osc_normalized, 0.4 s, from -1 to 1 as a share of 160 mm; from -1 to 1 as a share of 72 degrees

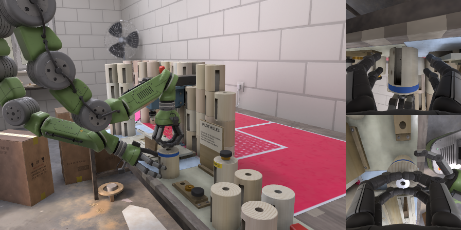R 523 -216 117, 0 0 -100, -95 32 0, 0, tips 18 -8 130, 18 4 130, -18 6 130, -18 -6 131. L 489 -196 44, 72 -48 -49, 56 83 1, 98, tips 19 57 146, 18 -57 147, -18 -57 147, -18 57 147. Base. Camera -152 -965 466, 67 71 -22, 72 -69 -2

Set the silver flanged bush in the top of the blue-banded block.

[-0.001, 0.001, -0.044, 0.000, 0.000, 0.000, 1.00, 0.000, 0.000, 0.000, 0.000, 0.000, 0.000, 0.000, 0.000, 0.000, 0.000, 0.000, 0.000, 0.000, 0.000, 0.000, 0.000, 0.000, 0.000, -0.57, 0.000, 0.000, 0.000, 0.000, 0.000, 0.000, 0.000, 0.000, 0.000, 0.000, 0.000, 0.000, 0.000, 0.000, 0.000]
